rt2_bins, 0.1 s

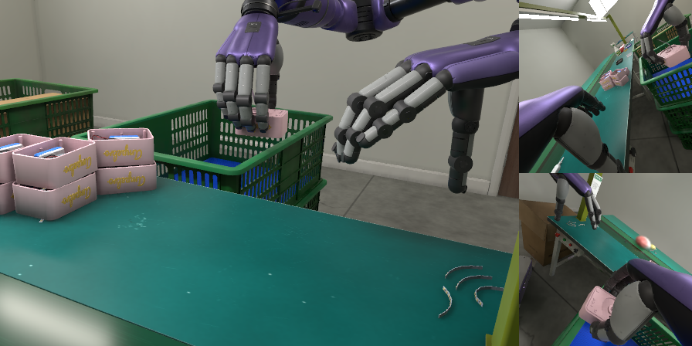R 662 -460 843, -8 3 -100, 56 83 -2, 76, tips 26 28 217, 36 131 219, 7 131 219, -21 131 213, -48 128 191. L 587 -29 861, 27 -8 -96, -92 28 -28, 168, tips 26 19 216, 37 -182 218, 7 -183 219, -22 -184 213, -49 -181 180. Camera 1042 542 1075, -33 -88 -33, -94 34 4

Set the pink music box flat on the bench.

0 136 145 128 128 128 133 162 128 128 128 128 128 128 128 128 128 128 128 128 128 128 128 128 128 128 128 128 128 0 128 128 128 128 128 128 128 128 128 128 128 128 128 128 128
